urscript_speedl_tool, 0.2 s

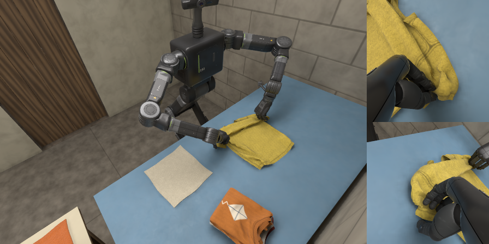R 115 893 735, 2 100 4, 57 -5 82, 30, tips 15 25 124, 21 69 125, 4 69 125, -13 69 122, -27 71 109. L 424 883 937, 41 90 16, 83 -44 34, 0, tips 14 -37 126, 20 -50 125, 4 -50 125, -12 -47 121, -28 -49 109. Base. Camera 1712, -6 69 72, 100 9 0

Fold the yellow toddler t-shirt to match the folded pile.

speedl(in_tool([-0.001, 0.001, 0.010, 0.00, 0.00, 0.00]), a=5) # right
rq_move(176) # right
set_thumb([0.000, 0.000, 0.000]) # right
set_index([0.000, 0.000, 0.000]) # right
set_middle([0.000, 0.000, 0.000]) # right
set_ring([0.000, 0.000, 0.000]) # right
set_little([0.000, 0.000, 0.000]) # right
speedl(in_tool([0.000, 0.000, 0.000, 0.00, 0.00, 0.00]), a=5) # left
rq_move(255) # left
set_thumb([0.000, 0.000, 0.000]) # left
set_index([0.000, 0.000, 0.000]) # left
set_middle([0.000, 0.000, 0.000]) # left
set_ring([0.000, 0.000, 0.000]) # left
set_little([0.000, 0.000, 0.000]) # left
set_base([0.000, 0.000, 0.00])
